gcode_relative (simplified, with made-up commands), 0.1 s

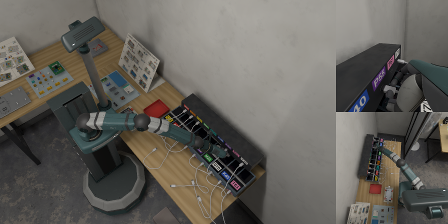R 641 601 120, -2 68 -74, 100 3 0, 5, tips 18 33 107, 18 59 109, 6 46 63. Base. Camera 1052 -147 1703, -46 34 -82, 63 77 -3

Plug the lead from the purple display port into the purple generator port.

G91 G1 X0.1 Y1.5 Z0.0 A0.0 B0.6 C0.2 S0.0
